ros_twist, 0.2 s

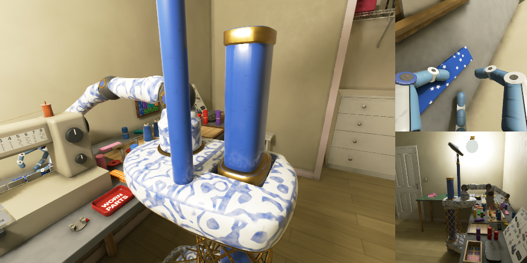R 694 247 33, 8 70 -71, 91 24 34, 54, tips 0 -32 135, 31 18 138, -32 18 138. Base. Camera -311 463 437, 51 -79 -34, -85 -53 -4

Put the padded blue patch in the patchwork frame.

twist: {linear: {x: 0.003, y: 0.002, z: 0.031}, angular: {x: 0.00, y: 0.00, z: 0.00}}
gripper: {position: 0.059}
thumb: {thumb_x: 0.000, thumb_y: -0.009, thumb_z: 0.005}
index: {index_x: 0.000, index_y: 0.000, index_z: 0.000}
middle: {middle_x: 0.000, middle_y: 0.000, middle_z: 0.000}
cmd_vel: {linear: {x: 0.000, y: 0.000}, angular: {z: 0.00}}
